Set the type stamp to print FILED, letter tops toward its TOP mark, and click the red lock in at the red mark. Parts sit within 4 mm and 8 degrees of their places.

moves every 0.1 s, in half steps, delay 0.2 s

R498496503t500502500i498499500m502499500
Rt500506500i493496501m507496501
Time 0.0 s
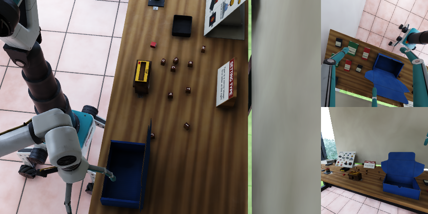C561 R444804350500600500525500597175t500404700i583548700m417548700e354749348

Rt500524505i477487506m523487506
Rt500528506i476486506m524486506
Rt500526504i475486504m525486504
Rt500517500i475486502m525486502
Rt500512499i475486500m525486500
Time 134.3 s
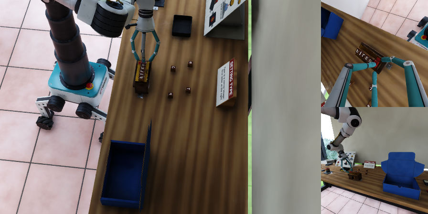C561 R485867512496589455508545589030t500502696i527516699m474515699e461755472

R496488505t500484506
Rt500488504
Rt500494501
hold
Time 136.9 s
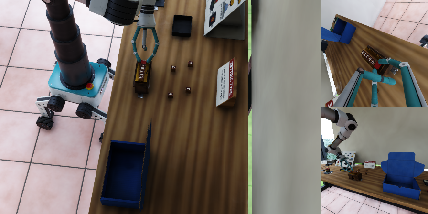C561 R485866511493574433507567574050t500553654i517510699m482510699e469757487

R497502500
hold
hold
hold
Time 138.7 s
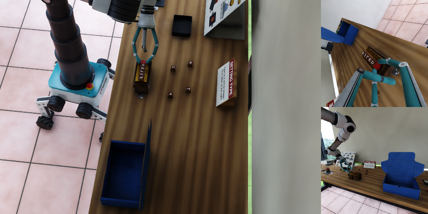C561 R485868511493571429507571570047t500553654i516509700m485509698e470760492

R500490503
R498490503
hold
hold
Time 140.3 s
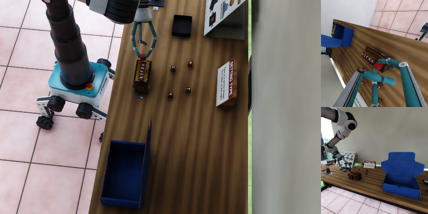C561 R483862515500576435524563574047t500553654i516509700m485510698e469756486

R465532551548544431500
R462536552553544435500e453576449
R464538553556544437500e442594450
R464542553559544439500e408634440
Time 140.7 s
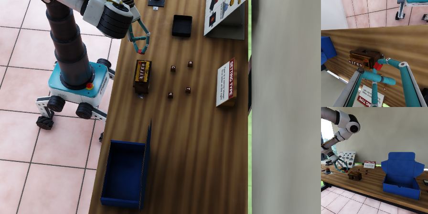C561 R479868525524586454565521573047t500553654i516509700m485510698e463765477

R464544553561544443500e365672434
R463548550565542446500e327684435
R466548547565540448500e325656448
R469548542564536453500e332620462
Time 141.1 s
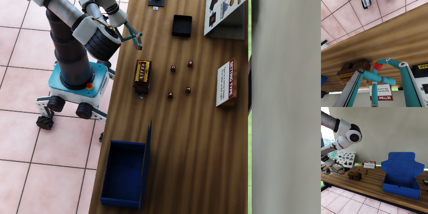C561 R474875536545586475581473552047t500553654i516509700m485510698e449786468

R473546540560530459500e365582475
R479544532547522470500
R485538524533514479500
R494528515518508489500
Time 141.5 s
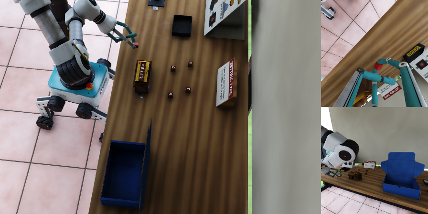C561 R470882543562578492578441520047t500553654i516509700m485510698e422810461

R499520509
R500512503502500497500
R500506503
hold
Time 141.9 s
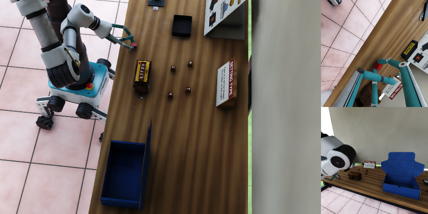C561 R468889548570571500571430501047t500553654i516509700m485510698e414814461

R499500502500500500500
hold
hold
Ri510505500m487507500
Ri514508500m487508499
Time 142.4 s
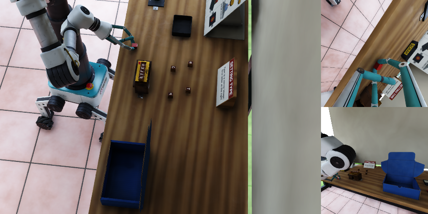C561 R469890548570571501571430501047t500553654i516509700m485510698e414815461

Ri515508500m486508499
Ri503502500m498501501
Ri496498500m504497502
Ri494497500m506496502
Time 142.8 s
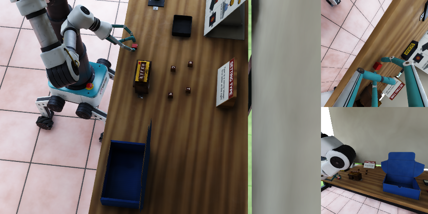C561 R469890548570571501571430501067t500553654i529516700m472517697e414815461

Ri496498500
hold
hold
R500488503491492506500
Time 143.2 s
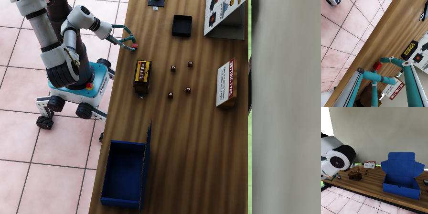C561 R469890548570571501571430501060t500553654i524514700m476514699e414815461

R503478502482480514500
R510472503471466523500e554454487
R513470502463454530500e573438489
R516472502458444534500e586426491
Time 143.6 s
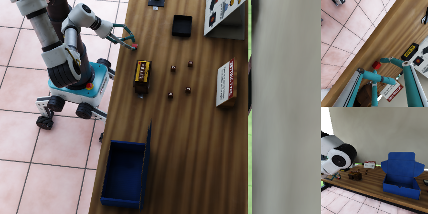C561 R469888548567574501574433510059t500553654i523513700m477514699e416813461

R515474503457438538500e590416496
R516476502459434539500e591406497
R518476503463432540500e589398503
R518478503468428541500e584394507
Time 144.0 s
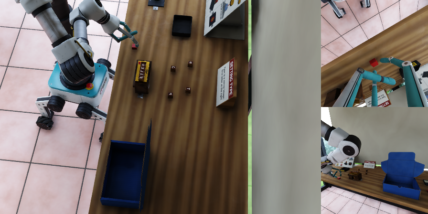C561 R471884548551586501575455549059t500553654i523513700m477514699e430802460

R516480502470428540500e581390512
R516482502476426539500e574388517
R516484502480424540500
R518484503486424539500
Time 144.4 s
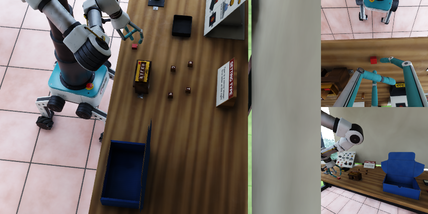C561 R472882548530595500553483583059t500553654i523513700m477514699e445785462

R518484503490422540500
R519486501493422540500
R519488501498422540500
R518490503503422540500
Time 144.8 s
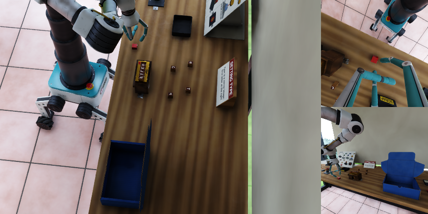C561 R474880548510600500518498598059t500553654i523513700m477514699e456767467

R518490503508422540500
R516492502513422539500
R516494502516424539500
R516494502522424538500
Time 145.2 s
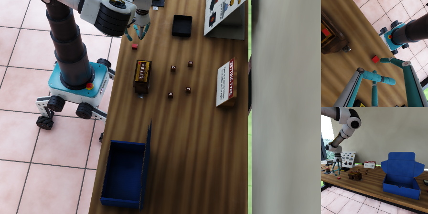C561 R476878548483599499467495594059t500553654i523513700m477514699e463756475

R515496503526426539500
R515498503530426540500
R515502503535428540500
R515504503539430538500e513562554
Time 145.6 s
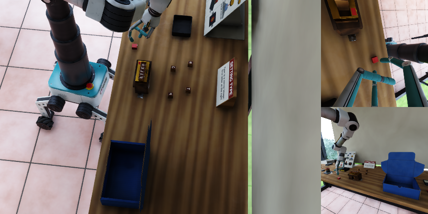C561 R478877548461592500434473570059t500553654i523513700m477514699e466758482

R515508503542434538500e509562559
R513512502544440535500e510564567
R512516501539450531500e504566565
R509520501532462524500e500558557
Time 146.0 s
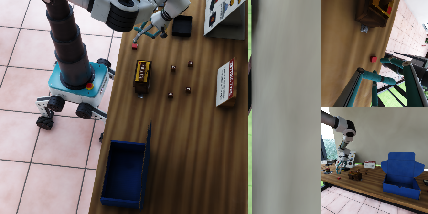C561 R480878548441581499423444530059t500553654i523513700m477514699e468769490

R505522504523474517500e499548552
R502518501
R499508502505494504500
hold
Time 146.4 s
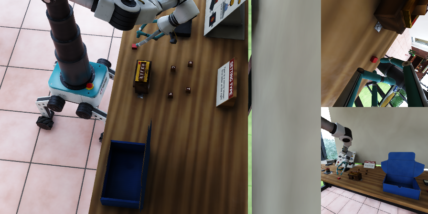C561 R481881548430571500429430502059t500553654i523513700m477514699e469779501

R499498502
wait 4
R500498503
hold
hold
